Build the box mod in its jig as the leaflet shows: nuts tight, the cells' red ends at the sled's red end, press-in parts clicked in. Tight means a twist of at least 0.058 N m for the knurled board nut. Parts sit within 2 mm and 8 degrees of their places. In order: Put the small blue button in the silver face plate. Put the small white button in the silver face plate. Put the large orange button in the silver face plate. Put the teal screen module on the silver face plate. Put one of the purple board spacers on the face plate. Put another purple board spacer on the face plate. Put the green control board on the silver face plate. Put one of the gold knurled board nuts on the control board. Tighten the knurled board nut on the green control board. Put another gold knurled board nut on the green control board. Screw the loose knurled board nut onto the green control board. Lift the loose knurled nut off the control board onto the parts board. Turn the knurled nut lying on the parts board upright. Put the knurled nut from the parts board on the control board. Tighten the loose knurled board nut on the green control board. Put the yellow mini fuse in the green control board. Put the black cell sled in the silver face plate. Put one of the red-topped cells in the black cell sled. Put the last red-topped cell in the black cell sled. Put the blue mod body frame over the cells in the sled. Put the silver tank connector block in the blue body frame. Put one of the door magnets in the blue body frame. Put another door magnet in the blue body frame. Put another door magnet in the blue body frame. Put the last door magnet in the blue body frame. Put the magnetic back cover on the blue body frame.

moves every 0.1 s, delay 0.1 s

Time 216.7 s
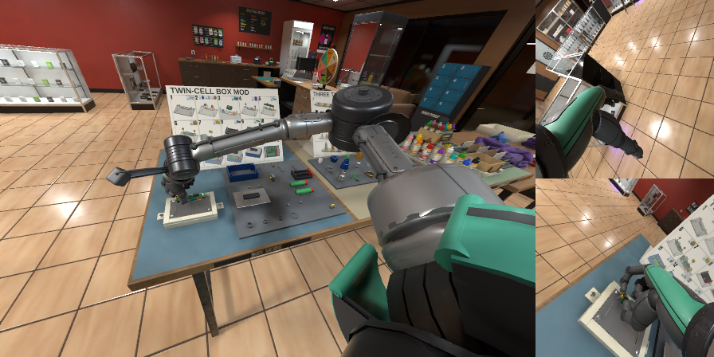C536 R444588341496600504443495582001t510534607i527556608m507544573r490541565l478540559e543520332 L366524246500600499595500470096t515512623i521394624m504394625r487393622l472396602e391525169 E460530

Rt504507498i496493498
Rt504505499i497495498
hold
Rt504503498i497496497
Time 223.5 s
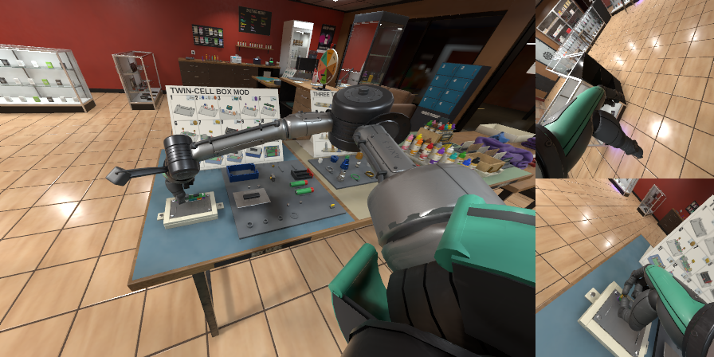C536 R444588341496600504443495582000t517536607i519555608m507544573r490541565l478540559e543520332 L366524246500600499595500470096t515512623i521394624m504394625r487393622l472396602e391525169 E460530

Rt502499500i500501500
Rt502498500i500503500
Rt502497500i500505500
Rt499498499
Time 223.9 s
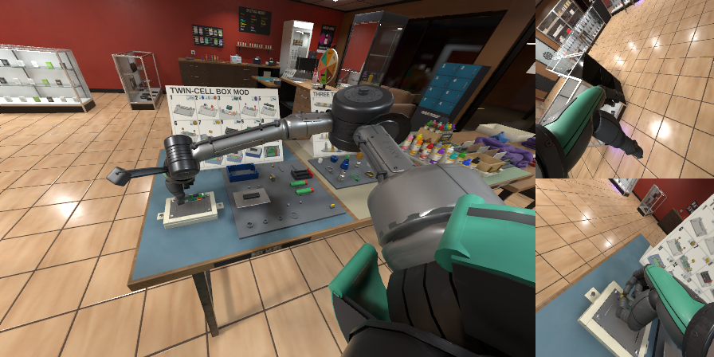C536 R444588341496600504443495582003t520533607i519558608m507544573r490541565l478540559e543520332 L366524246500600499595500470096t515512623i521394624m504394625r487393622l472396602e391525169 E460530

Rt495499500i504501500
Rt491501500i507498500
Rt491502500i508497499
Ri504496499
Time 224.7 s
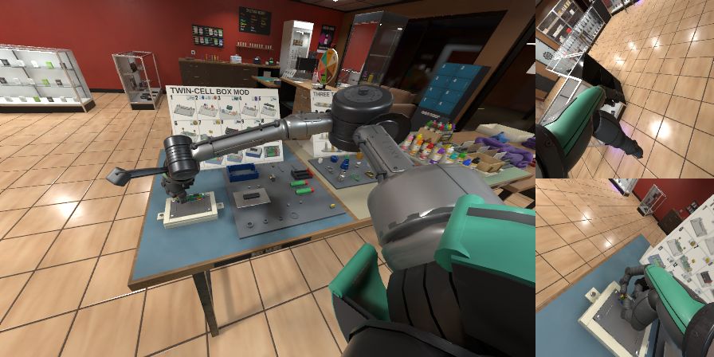C536 R444588341496600504443495582000t511537606i525553608m507544573r490541565l478540559e543520332 L366524246500600499595500470096t515512623i521394624m504394625r487393622l472396602e391525169 E460530

Rt504503499
Rt504503498i497496497
Rt505503498
Rt505503498i497496497
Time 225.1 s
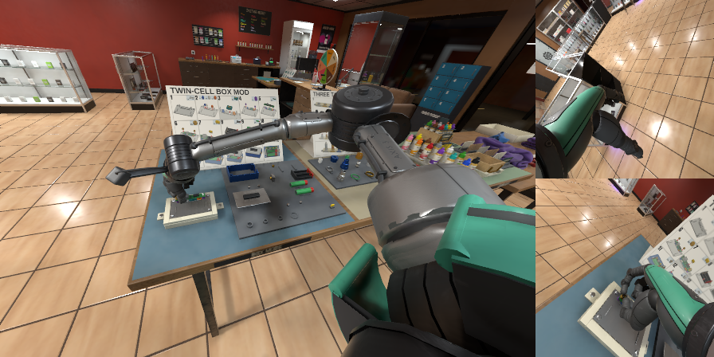C536 R444588341496600504443495582000t514536607i522554608m507544573r490541565l478540559e543520332 L366524246500600499595500470096t515512623i521394624m504394625r487393622l472396602e391525169 E460530

Rt505503498i497496497
Rt505504498
hold
Rt504504498
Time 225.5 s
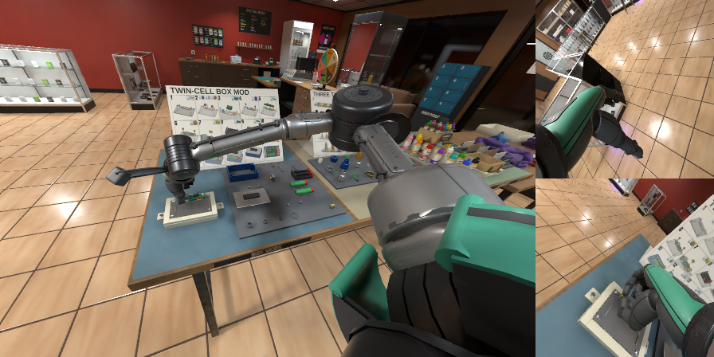C536 R444588341496600504443495582000t517535606i519555608m507544573r490541565l478540559e543520332 L366524246500600499595500470096t515512623i521394624m504394625r487393622l472396602e391525169 E460530

Rt502499500i500502500
Rt502497500i499505500
Rt500497500
Rt497498500i503503500
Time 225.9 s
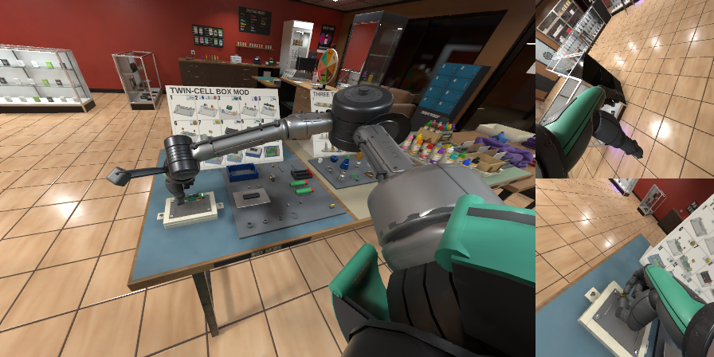C536 R444588341496600504443495582004t520533606i518559608m507544573r490541565l478540559e543520332 L366524246500600499595500470096t515512623i521394624m504394625r487393622l472396602e391525169 E460530

Rt492500500i506500500
Rt491502500i509497500
Rt493503500i506496500
Rt498503500i502495499
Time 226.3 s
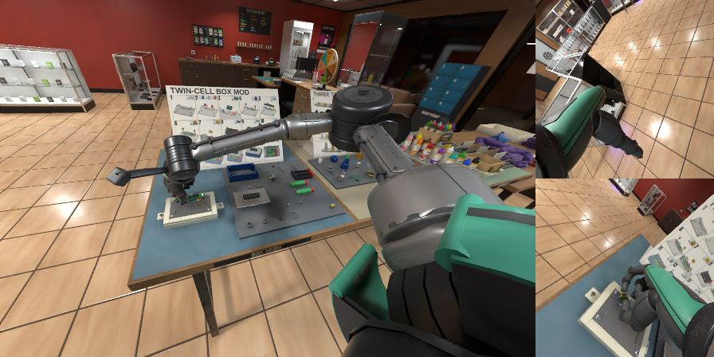C536 R444588341496600504443495582002t510534606i527557608m507544573r490541565l478540559e543520332 L366524246500600499595500470096t515512623i521394624m504394625r487393622l472396602e391525169 E460530

Rt502505499i497494498
Rt504507499i496493498
Rt504505499
Ri497496499
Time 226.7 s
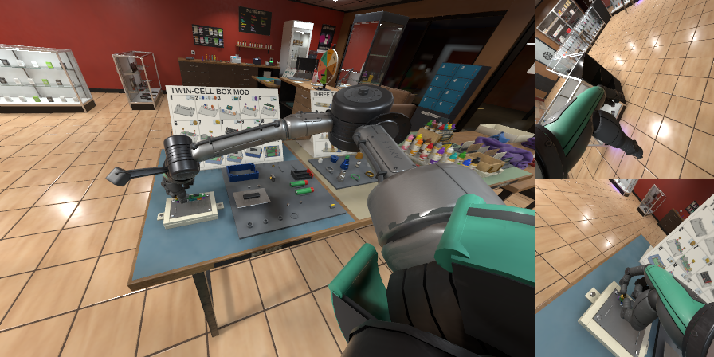C536 R444588341496600504443495582000t512537607i525553607m507544573r490541565l478540559e543520332 L366524246500600499595500470096t515512623i521394624m504394625r487393622l472396602e391525169 E460530

Rt504503498i497497498
Rt505503498i497497498
Rt505503498i496497497
Rt505503498
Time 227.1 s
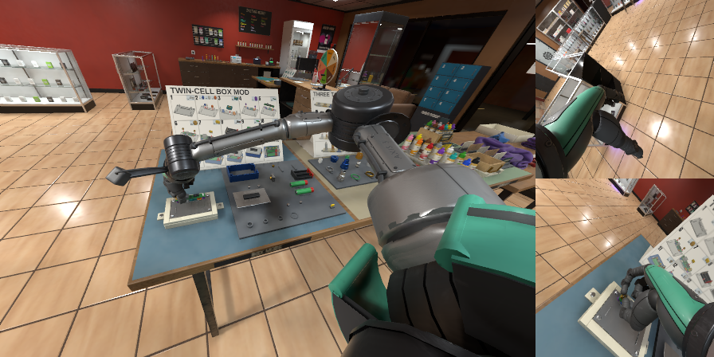C536 R444588341496600504443495582000t514536607i523554608m507544573r490541565l478540559e543520332 L366524246500600499595500470096t515512623i521394624m504394625r487393622l472396602e391525169 E460530

Rt505504498
Rt505504498i499496498
hold
Rt502499500i499501500
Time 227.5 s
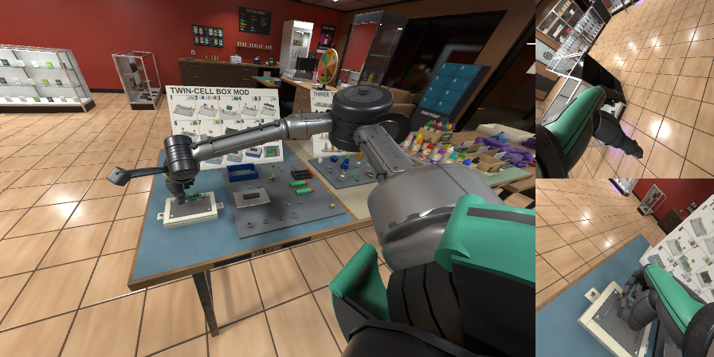C536 R445588341496600504443495582000t518535606i519555608m507544573r490541565l478540559e543520332 L366524246500600499595500470096t515512623i521394624m504394625r487393622l472396602e391525169 E460530

Rt502498500i499504500
Rt501497500i499505500
Rt498498500i501503500
Rt494499500i505501500
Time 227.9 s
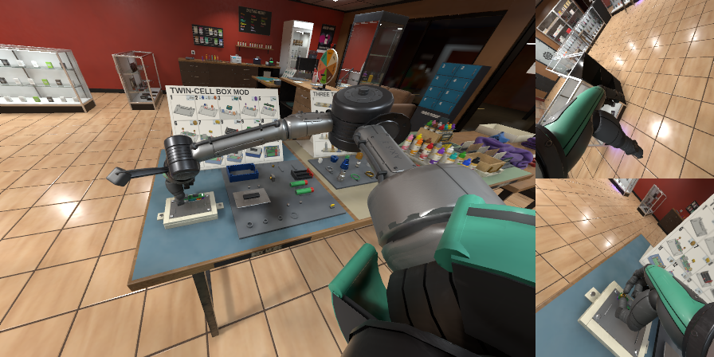C536 R444588341496600504443495582004t519533606i518559608m507544573r490541565l478540559e543520332 L366524246500600499595500470096t515512623i521394624m504394625r487393622l472396602e391525169 E460530

Rt491501500i508498500
Rt492502500i508497500
Rt496503499i504496499
Rt501505499i499494498
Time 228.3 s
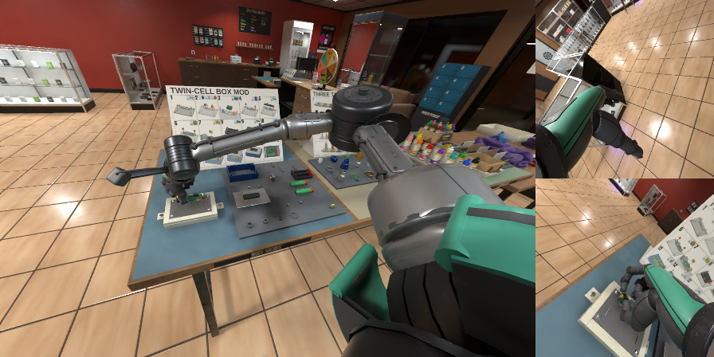C536 R444588341496600504443495582002t510534606i527556608m507544573r490541565l478540559e543520332 L366524246500600499595500470096t515512623i521394624m504394625r487393622l472396602e391525169 E460530

Rt504507499i496493498
Ri496494498
Rt503503499
Rt504503498i497497498
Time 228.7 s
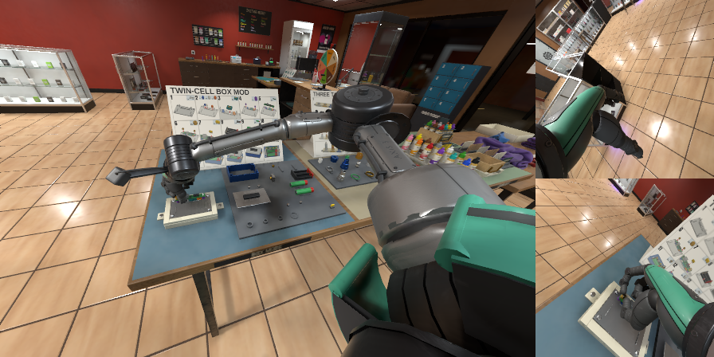C536 R444588341496600504443495582000t512537607i525553608m507544573r490541565l478540559e543520332 L366524246500600499595500470096t515512623i521394624m504394625r487393622l472396602e391525169 E460530

Rt505503498
Rt505503498i496497498
Rt505503498
Rt505504498i497496498
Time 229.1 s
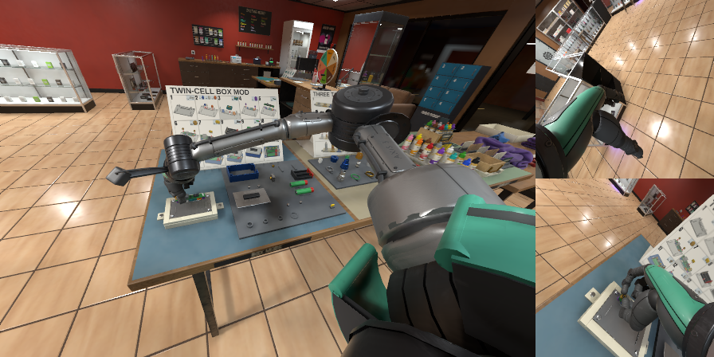C536 R444588341496600504443495582000t515536606i522554608m507544573r490541565l478540559e543520332 L366524246500600499595500470096t515512623i521394624m504394625r487393622l472396602e391525169 E460530

Rt505504498
Ri499496498
Rt502499500i499500500
Rt502498500i499503500
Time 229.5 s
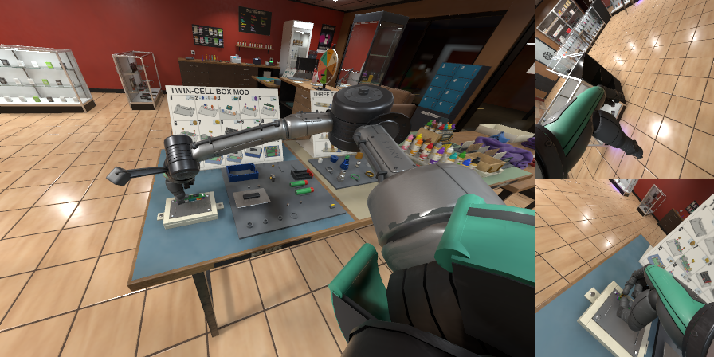C536 R444588341496600504443495582000t518535606i519555608m507544573r490541565l478540559e543520332 L366524246500600499595500470096t515512623i521394624m504394625r487393622l472396602e391525169 E460530

Rt502497500i499505500
Rt500498499i500504499
Rt496499500i504502500
Rt492501500i507499500
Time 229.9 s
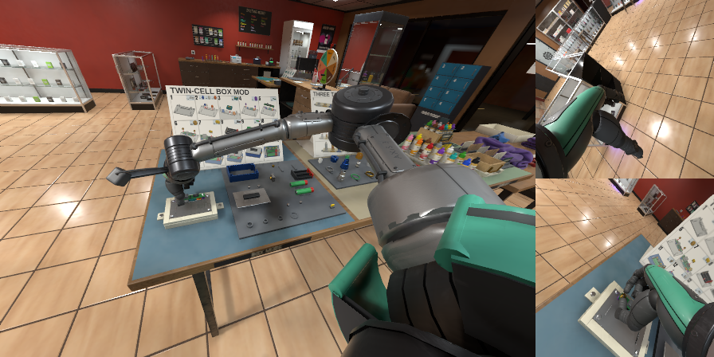C536 R444588341496600504443495582005t518532606i519560608m507544573r490541565l478540559e543520332 L366524246500600499595500470096t515512623i521394624m504394625r487393622l472396602e391525169 E460530

Rt491502501i508497500
Rt494503500i505496499
Rt499504500i501495499
Rt503506499i497494499
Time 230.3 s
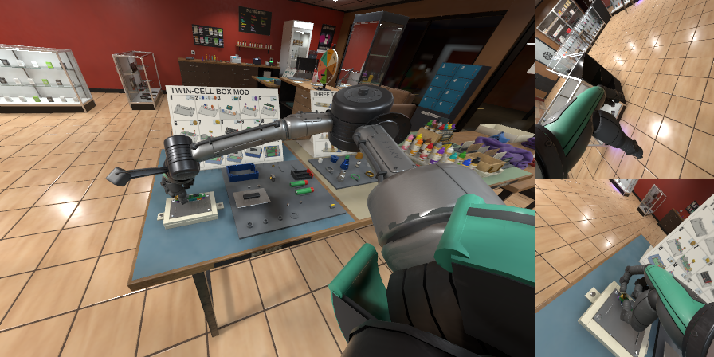C536 R444588341496600504443495582000t510535606i527555607m507544573r490541565l478540559e543520332 L366524246500600499595500470096t515512623i521394624m504394625r487393622l472396602e391525169 E460530

Rt504506498i496493498
Rt504504499i497496499
Ri497496498
Rt504503498
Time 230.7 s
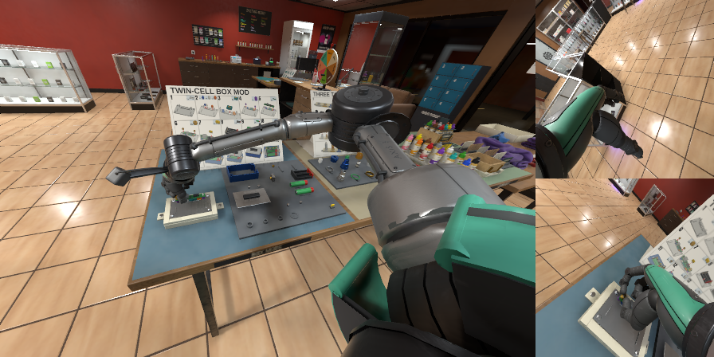C536 R444588341496600504443495582000t512537607i525553608m507544573r490541565l478540559e543520332 L366524246500600499595500470096t515512623i521394624m504394625r487393622l472396602e391525169 E460530

Rt505503498i497497498
Ri496497498
Rt505504498
Rt505504498
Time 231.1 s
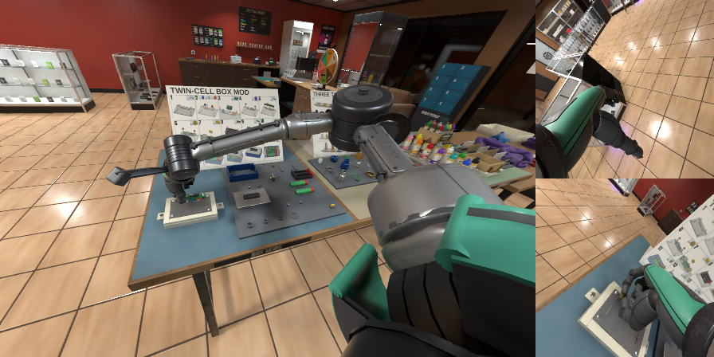C536 R444588341496600504443495582000t515536607i521555608m507544573r490541565l478540559e543520332 L366524246500600499595500470096t515512623i521394624m504394625r487393622l472396602e391525169 E460530

hold
Rt504504498
Rt502499499i499501499
Rt502497499i498504499
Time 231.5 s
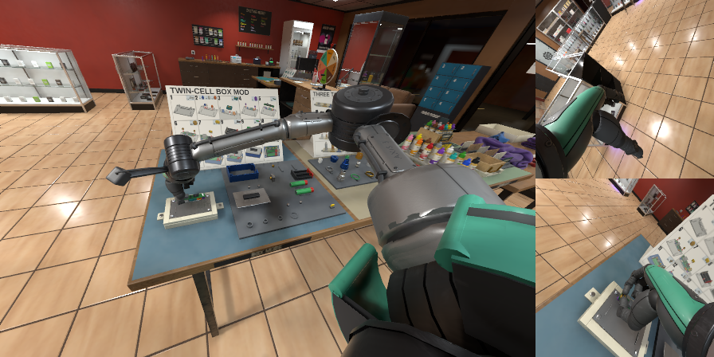C536 R444588341496600504443495582000t518535606i520555608m507544573r490541565l478540559e543520332 L366524246500600499595500470096t515512623i521394624m504394625r487393622l472396602e391525169 E460530

Ri499505500
Rt498498500i502503500
Rt493500501i506500500
Rt490501501i508498500
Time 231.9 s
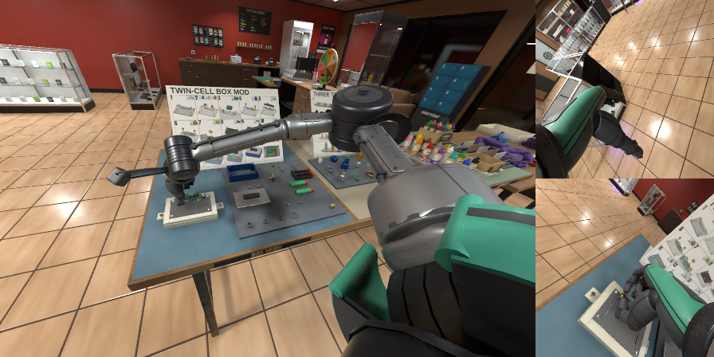C536 R445588341496600504443495582004t517533606i521559608m507544573r490541565l478540559e543520332 L366524246500600499595500470096t515512623i521394624m504394625r487393622l472396602e391525169 E460530

Rt492502500i506496499
Rt497503499i502496499
Rt501505499i498494499
Rt504506499i496493499
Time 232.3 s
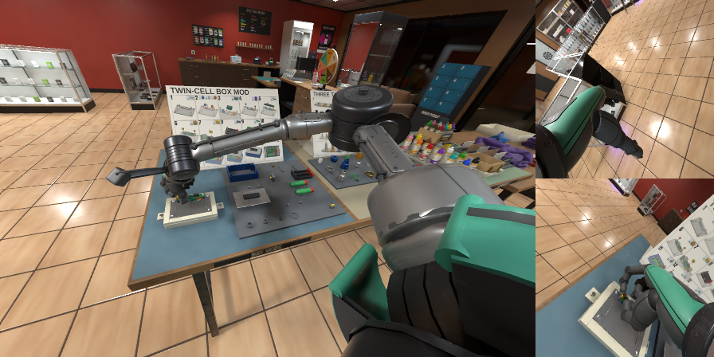C536 R444588341496600504443495582000t510535606i527555607m507544573r490541565l478540559e543520332 L366524246500600499595500470096t515512623i521394624m504394625r487393622l472396602e391525169 E460530

Rt504505499
hold
Rt504504498i497497497
Rt505503498
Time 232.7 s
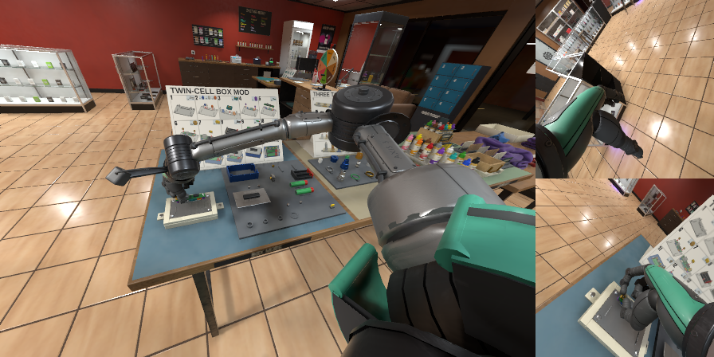C536 R444588341496600504443495582000t512537607i525553608m507544573r490541565l478540559e543520332 L366524246500600499595500470096t515512623i521394624m504394625r487393622l472396602e391525169 E460530

Ri496497497
Rt505503498
Rt505504498i497496498
hold
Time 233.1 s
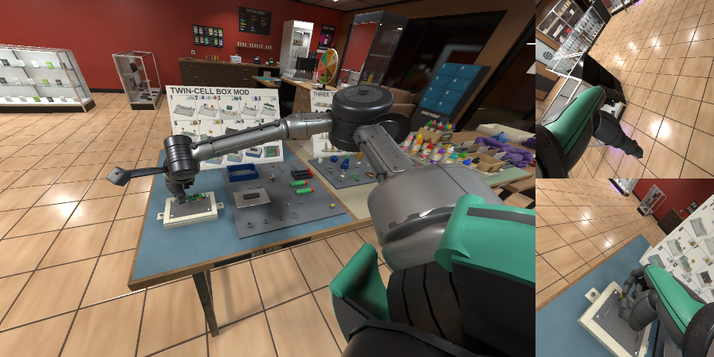C536 R444588341496600504443495582000t516535606i520555608m507544573r490541565l478540559e543520332 L366524246500600499595500470096t515512623i521394624m504394625r487393622l472396602e391525169 E460530

Rt504504498
Rt502499500i500501500
Rt502498500i499504500
Rt502497500i500505500
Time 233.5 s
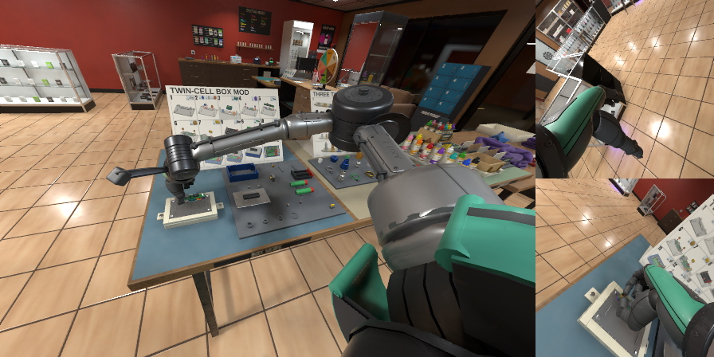C536 R444588341496600504443495582000t519534606i519555608m507544573r490541565l478540559e543520332 L366524246500600499595500470096t515512623i521394624m504394625r487393622l472396602e391525169 E460530

Rt499498500
Rt495499500i504501500
Rt491501500i507498500
Rt491502500i508497500
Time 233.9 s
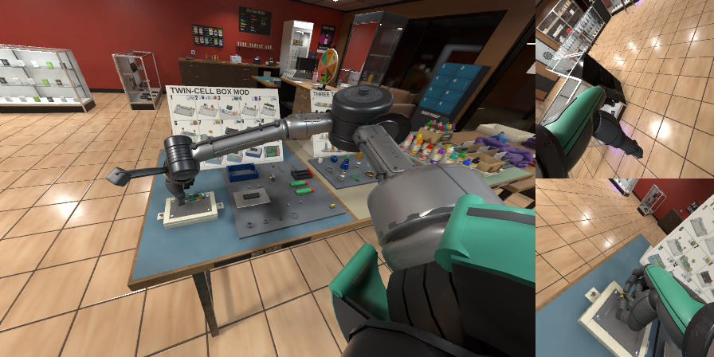C536 R444588341496600504443495582005t516532606i521559608m507544573r490541565l478540559e543520332 L366524246500600499595500470096t515512623i521394624m504394625r487393622l472396602e391525169 E460530

Rt495503500i505496500
Rt500504500i500495499
Rt503506499i496493498
Rt504507498i496494497
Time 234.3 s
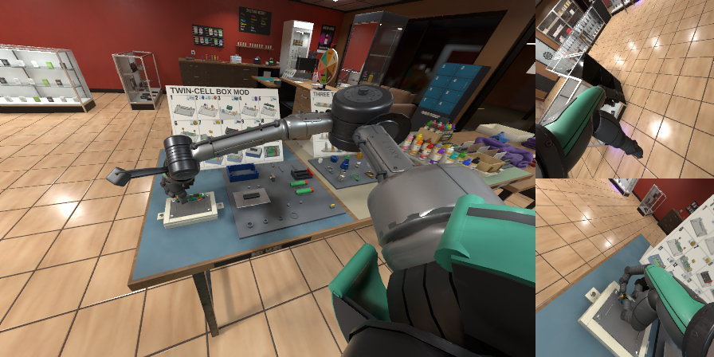C536 R444588341496600504443495582000t511535607i526554607m507544573r490541565l478540559e543520332 L366524246500600499595500470096t515512623i521394624m504394625r487393622l472396602e391525169 E460530

Rt503504499i497496499
Rt504503498i497496498
hold
Rt505503498i497496497
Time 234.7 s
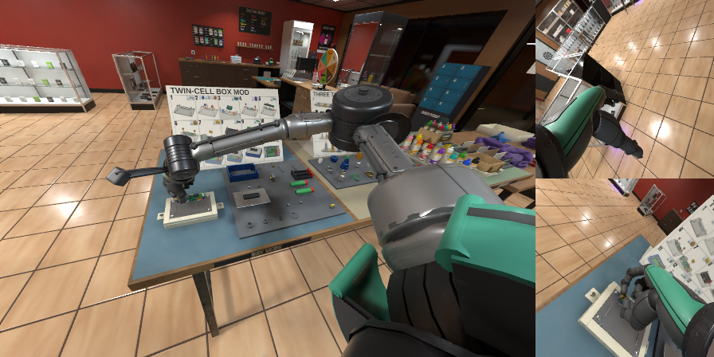C536 R444588341496600504443495582000t513536607i524554608m507544573r490541565l478540559e543520332 L366524246500600499595500470096t515512623i521394624m504394625r487393622l472396602e391525169 E460530

hold
Rt505504498i497496497
Rt505504498
hold
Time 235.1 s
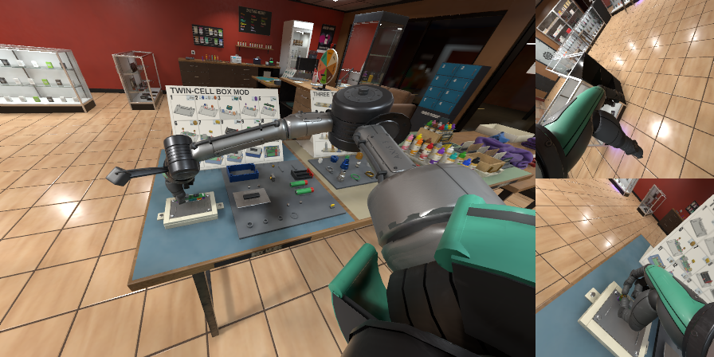C536 R444588341496600504443495582000t517535607i519555608m507544573r490541565l478540559e543520332 L366524246500600499595500470096t515512623i521394624m504394625r487393622l472396602e391525169 E460530

Ri500496498
Rt502499500i500502500
Rt502497500i499505500
Rt501497500
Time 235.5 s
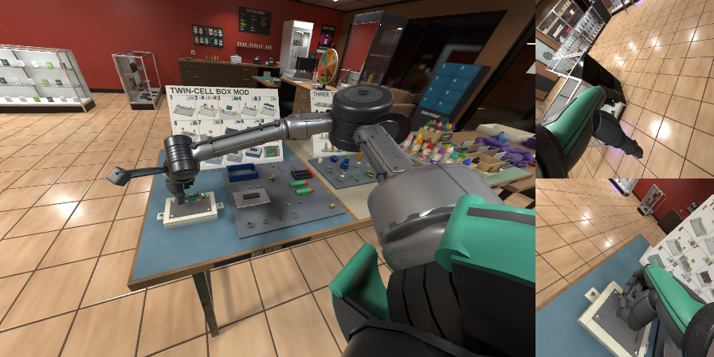C536 R444588341496600504443495582002t519534607i519557608m507544573r490541565l478540559e543520332 L366524246500600499595500470096t515512623i521394624m504394625r487393622l472396602e391525169 E460530

Rt497498500i503503500
Rt492500500i506500500
Rt490502500i508497500
Ri506496499
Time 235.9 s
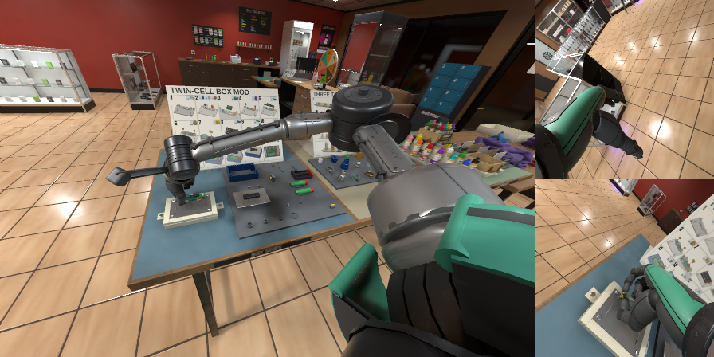C536 R444588341496600504443495582004t514533607i523559608m507544573r490541565l478540559e543520332 L366524246500600499595500470096t515512623i521394624m504394625r487393622l472396602e391525169 E460530

Rt498503499i502495499
Rt502505499i497494499
Rt504507498i496493498
Rt504505499
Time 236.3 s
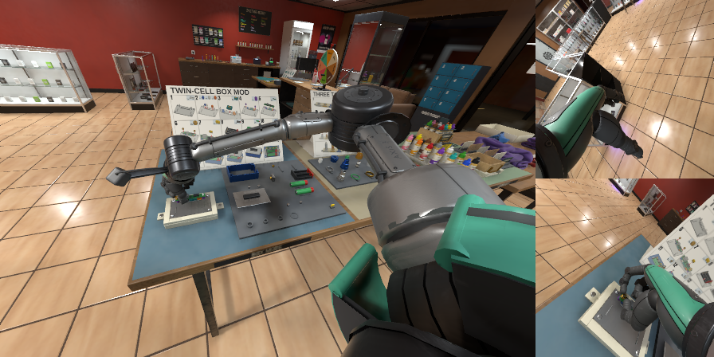C536 R444588341496600504443495582000t511537606i525553608m507544573r490541565l478540559e543520332 L366524246500600499595500470096t515512623i521394624m504394625r487393622l472396602e391525169 E460530

Ri498496498
Rt504503499i497497498
Rt505503498
Rt505503498i496497497
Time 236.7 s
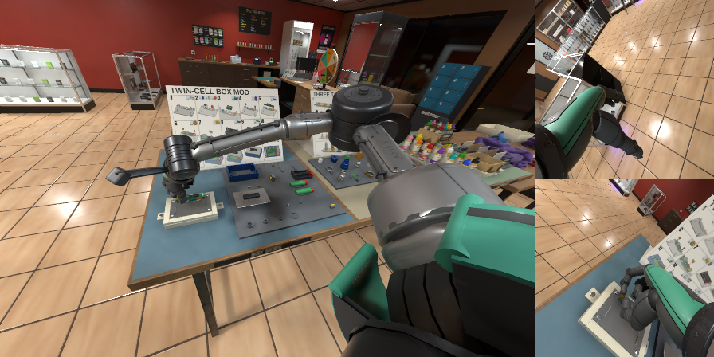C536 R444588341496600504443495582000t513536607i524554608m507544573r490541565l478540559e543520332 L366524246500600499595500470096t515512623i521394624m504394625r487393622l472396602e391525169 E460530

Rt505503498
Rt505504498i497496498
Rt505504498
hold
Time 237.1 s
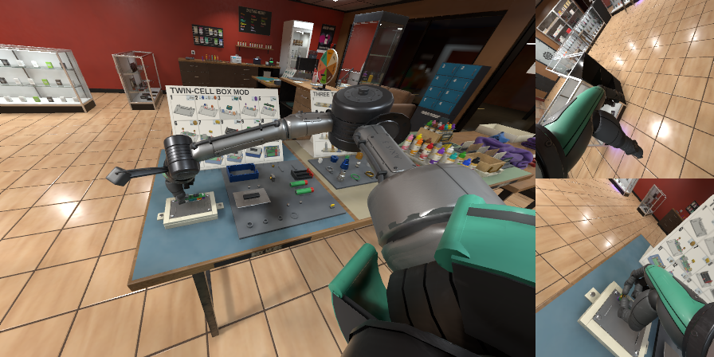C536 R444588341496600504443495582000t517535606i520555608m507544573r490541565l478540559e543520332 L366524246500600499595500470096t515512623i521394624m504394625r487393622l472396602e391525169 E460530

Rt502499500i499501500
Rt502498500i499504500
Rt501497500i499505500
Rt498498499i501504499
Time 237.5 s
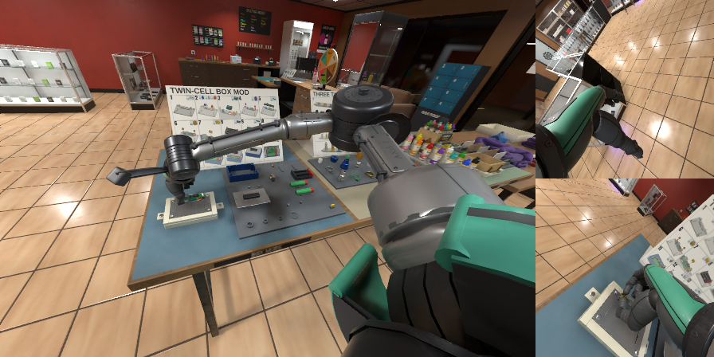C536 R444588341496600504443495582003t520533606i518558608m507544573r490541565l478540559e543520332 L366524246500600499595500470096t515512623i521394624m504394625r487393622l472396602e391525169 E460530

Rt494500500i505501500
Rt491501500i508498500
Rt492502500i508497500
Rt496503500i504496499
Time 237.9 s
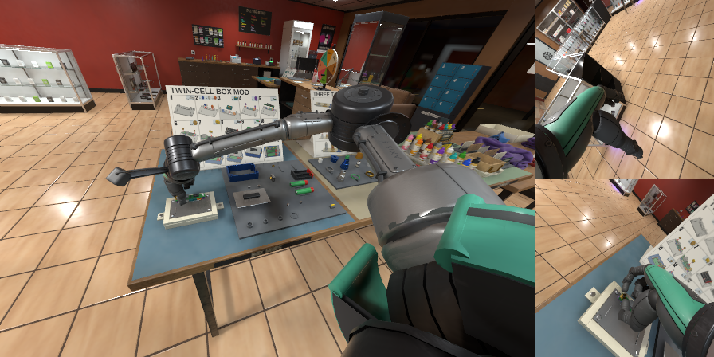C536 R444588341496600504443495582003t511533606i526558608m507544573r490541565l478540559e543520332 L366524246500600499595500470096t515512623i521394624m504394625r487393622l472396602e391525169 E460530

Rt501505500i499494499
Rt504506499i496493498
hold
Rt503503499i497496499
